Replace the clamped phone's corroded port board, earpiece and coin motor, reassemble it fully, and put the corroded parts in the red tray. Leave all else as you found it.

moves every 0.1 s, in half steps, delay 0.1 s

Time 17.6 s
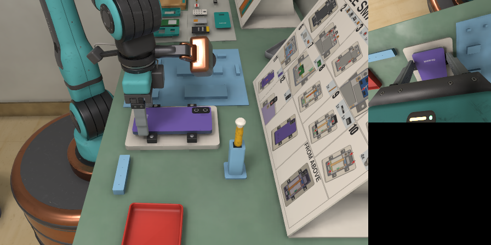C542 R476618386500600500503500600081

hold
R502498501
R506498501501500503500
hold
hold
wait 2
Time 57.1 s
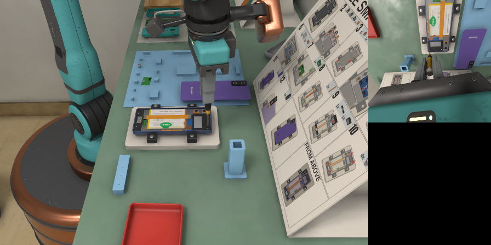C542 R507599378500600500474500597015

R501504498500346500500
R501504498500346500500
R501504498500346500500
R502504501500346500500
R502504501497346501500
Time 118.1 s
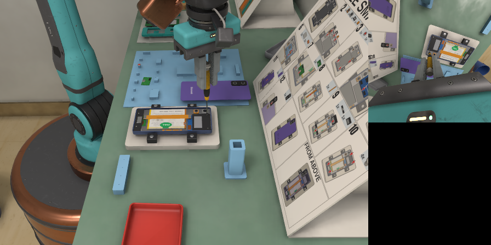C542 R508599388501600500413501450015

hold
hold
hold
hold
R499496502
R497490501500508500500
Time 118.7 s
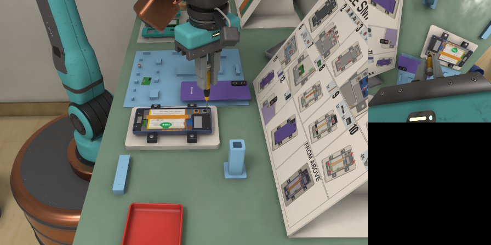C542 R508599388500600500416500446015

R497488501500546500500
R494488501500590500500
R490492501500626500500
R486494503501644498500
R479494503501652498500
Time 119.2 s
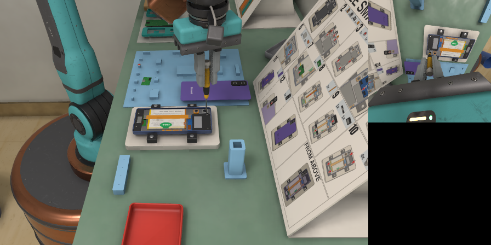C542 R508598388500600500402500478015

R475494503501656498500
R469496504500660500500
R465496504500660500500
R462496504500660500500
R457496504500660500500
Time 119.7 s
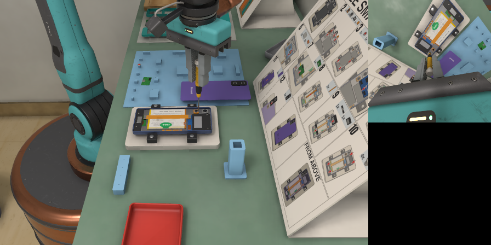C542 R503597389500600500432500573015

R455496505498662499500
R452496505498662499500
R451496507498662499500
R449498506500662500500
R448498508500662500500
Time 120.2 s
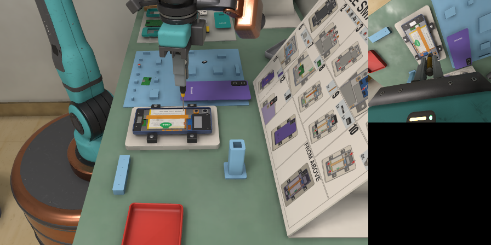C542 R495597389501600500532500595015

R446498506500662500500
R446498506499662502500
R449498506501660503500
R451498507501660503500
R454498506502660501500
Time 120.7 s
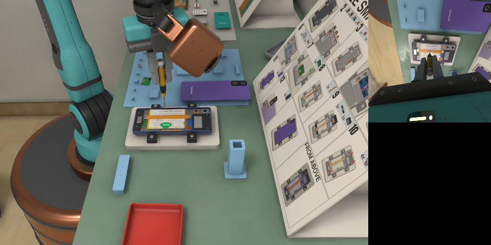C542 R485597390501600500599499517015

R454498506500662500500
R456498506500662500500
R461500506501662503500
R466500505502662501500
R471500505502662501500
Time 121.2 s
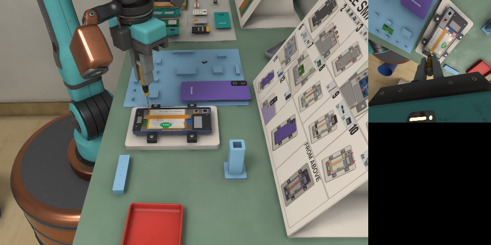C542 R477597391501600500561499421015

R475498503502662501500
R479500503502660501500
R486500500502656501500
R492500502502622501500
R494500501503576499500
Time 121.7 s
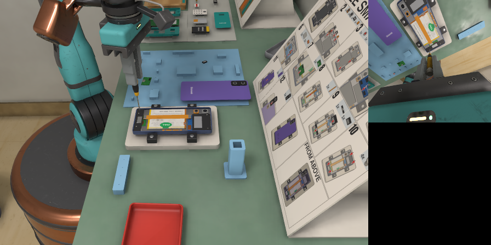C542 R472597392500600499460500408015

hold
hold
R497498501500504500500
hold
hold
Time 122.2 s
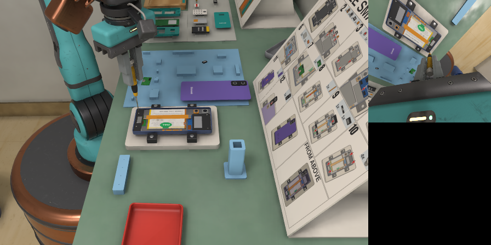C542 R472597392501600500432501427015

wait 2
R500504500
R500508500
R500512500
R497512501
R497508501
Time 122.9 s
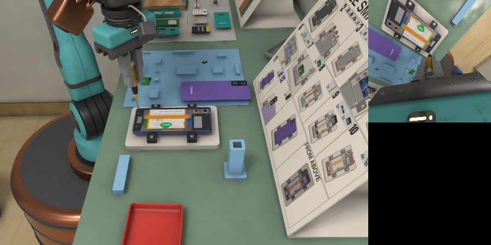C542 R472598392500600500432500427015

hold
hold
hold
R497496501
R497490501
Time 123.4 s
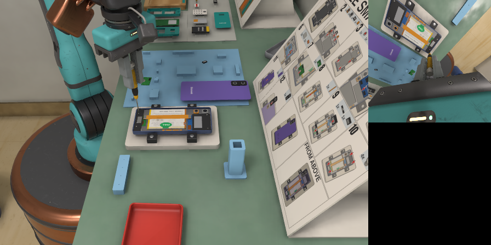C542 R472599392501600500432501427015

R497490501500502500500
hold
R497498501
R497502501
R497506501
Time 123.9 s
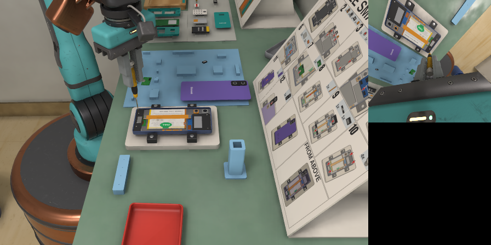C542 R472598392500600500431500427015

R497508501
hold
hold
hold
hold
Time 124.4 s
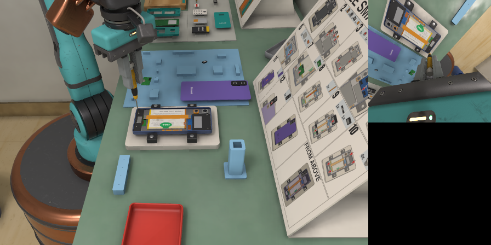C542 R471599392501600500431501427015

R500504500499456502500
R500506500499410502500
R500506500499370502500
R500506500500354500500
R499506502500350500500
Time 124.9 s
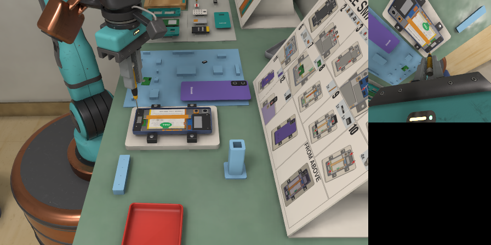C542 R472599391500600500460500409015

R499506502498348499500
R499506502498348499500
R499506502498346499500
R499506502500346500500
R499506502500346500500
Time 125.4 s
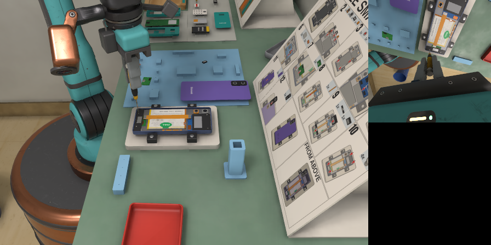C542 R472599391500600500555500417015

R499506502500346500500
R499506502500346500500
R499506502501346498500
R499506502501348498500
R499506502501348498500
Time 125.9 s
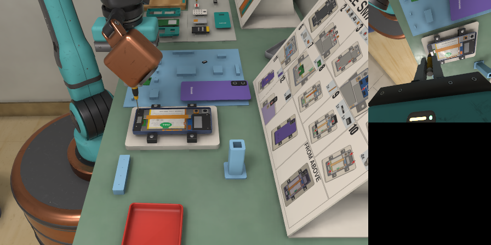C542 R472599392500600499600500503015

R499506502500348500500
R499506502500346500500
R499506502502346501500
R497506501502346501500
R497506501502346501500
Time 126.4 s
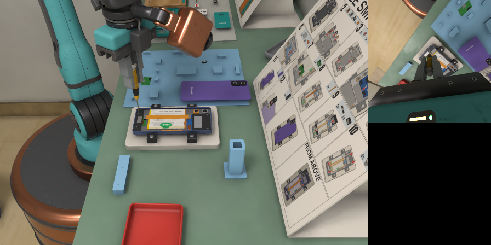C542 R472599392500600499550501586015

R497506501502348501500
R497506501502348501500
R497506501502348501500
R497506501502346501500
R497506501502346501500
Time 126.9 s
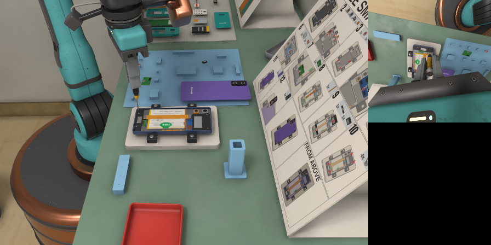C542 R472599392501600499454501589015

R497506501499346502500
R498506499499348502500
R500506500499348502500
R500506500499368502500
R500506500499408502500
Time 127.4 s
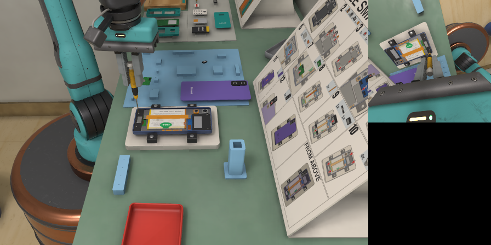C542 R471599392501600500400501508015

hold
hold
R498506499500494500500
hold
hold
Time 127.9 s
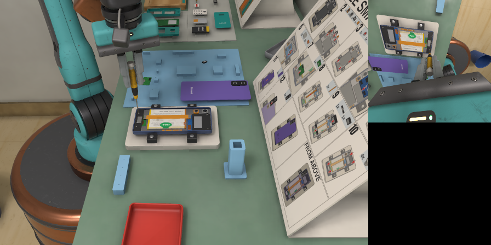C542 R472599392500600500405500468015

R499498502
R499492502500508500500
R499490502500544500500
R499490502500588500500
R499494502500624500500
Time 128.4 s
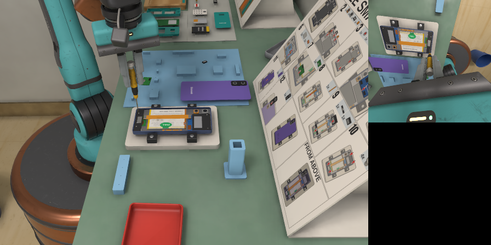C542 R472599392500600500404500473015

R499496502501642498500
R499498502501648498500
R497498501501650498500
R497498501501652498500
R498498499500652500500
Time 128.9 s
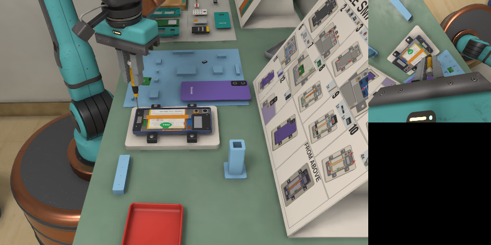C542 R472598392500600500418500558015

R500498500500652500500
R500498500500652500500
R499498502498652499500
R499498502498652499500
R497498501498650499500
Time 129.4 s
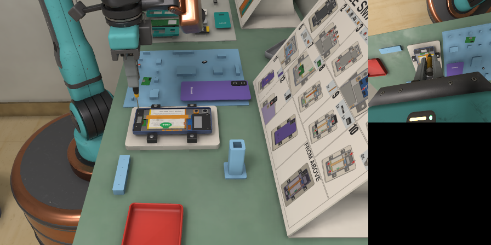C542 R472598392500600501506499600015

R497498501500650500500
R497498501500652500500
R497498501500652500500
R497498501499652502500
R497498501499652502500
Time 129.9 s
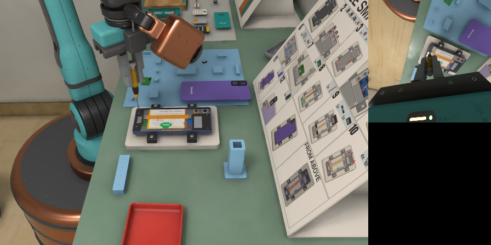C542 R472598392501600501588499548015

R499498502499652502500
R499498502500652500500
R499498502500650500500
R497498501500650500500
R497498501502652501500
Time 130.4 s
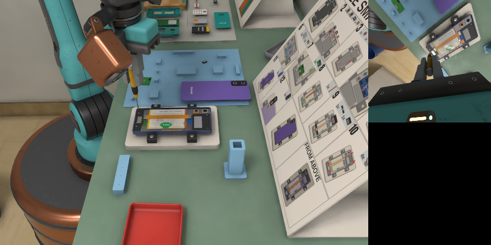C542 R472598392501600500587499451015

R497498501502652501500
R497498501502652501500
R499498502502652501500
R499498502500652500500
R499498502500652500500
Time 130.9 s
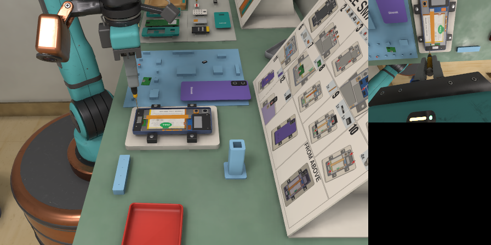C542 R472598391500600500504500400015

R499498502500630500500
R497498501501588498500
hold
R497498501501518498500
hold
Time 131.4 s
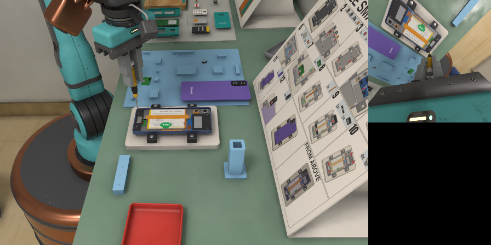C542 R472598392500600500434500425015

hold
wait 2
R499500502
R500504500
R500508500
R498512499500494500500
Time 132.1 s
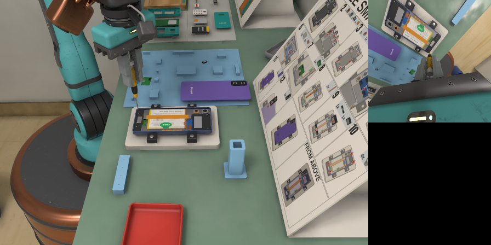C542 R472598392501600500432500427015

R497508501500456500500
R497506501500412500500
R497506501499374502500
R499506502499356502500
R499506502499350502500
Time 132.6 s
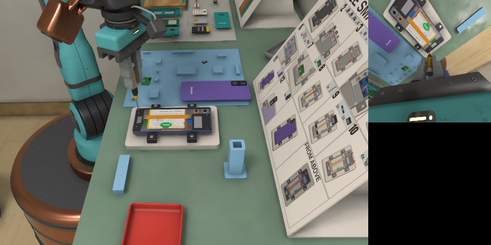C542 R472599391501600500460501408015

R499506502499348502500
R499506502500348500500
R499506502498348499500
R499506502498346499500
R499506502498346499500
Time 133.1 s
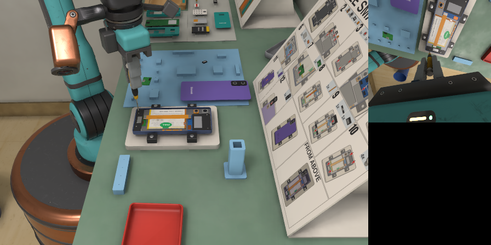C542 R472599392500600500555500417015

R500506500500346500500
R500506500500348500500
R500506500501348498500
R497506501501346498500
R497506501501346498500
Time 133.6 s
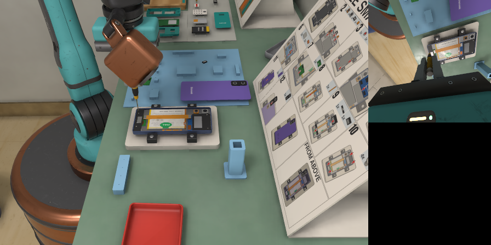C542 R472599392499600500600501503015

R497506501501346498500
R499506502501348498500
R499506502500348500500
R499506502500346500500
R497506501500346500500
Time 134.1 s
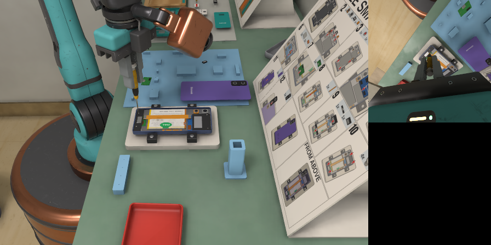C542 R472599392500600500551500586015

R497506501503346499500
R497506501503348499500
R498506499502348501500
R500506500502346501500
R500506500500346500500
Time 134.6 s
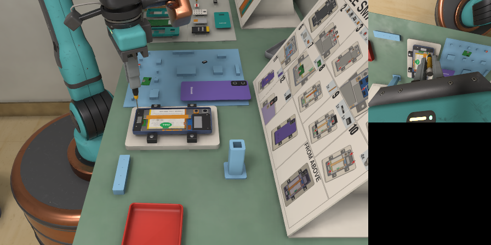C542 R471599392501600499454501589015

R500506500500346500500
R497506501500348500500
R497506501500348500500
R498504499499368502500
R500504500499410502500
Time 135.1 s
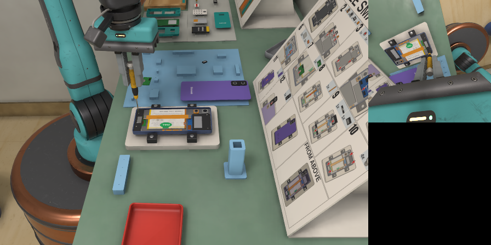C542 R471599392501600500400501507015

R500506500499452502500
hold
hold
hold
hold
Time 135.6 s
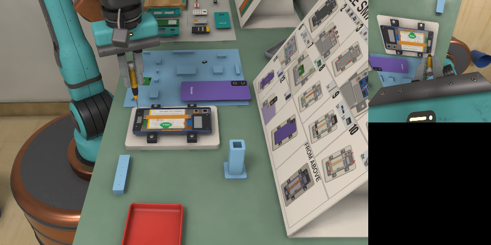C542 R472599392500600500405500469015

R499496502
R498490503500506500500
R498488503500544500500
R498488503500588500500
R499492502500624500500
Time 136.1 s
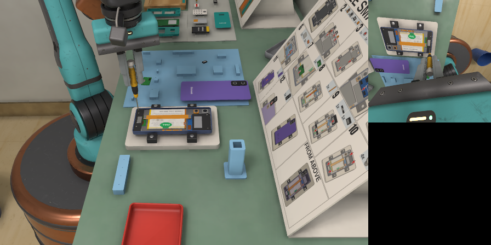C542 R472598392500600500402500478015

R500496500501642498500
R500498500501648498500
R500498500501650498500
R500498500501650498500
R500498500501650498500
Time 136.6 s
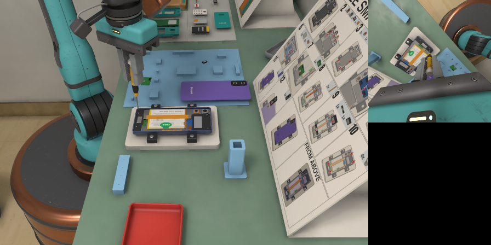C542 R472598392500600500425500566015

R500498500500650500500
R497498501500650500500
R497498501500650500500
R497498501498650499500
R497498501498648499500
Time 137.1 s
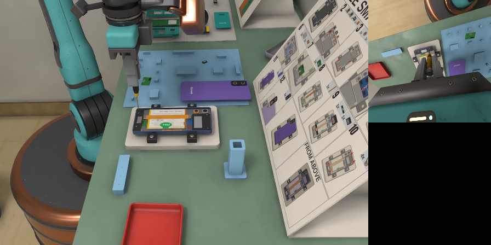C542 R472598392500600501515499599015

R497498501498614499500
R497498501500572500500
hold
hold
hold
